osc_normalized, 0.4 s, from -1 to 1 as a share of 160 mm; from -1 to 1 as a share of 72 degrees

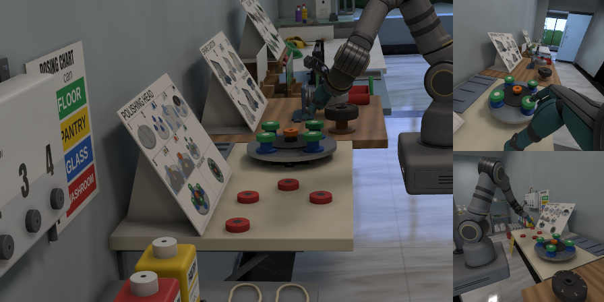R 395 126 160, 59 -9 -80, -20 -98 -3, 55, tips 13 -7 104, 13 86 105, 5 36 62. Base. Camera 309 1897 581, 16 -95 -27, -99 -15 -6

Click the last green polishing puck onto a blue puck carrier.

done
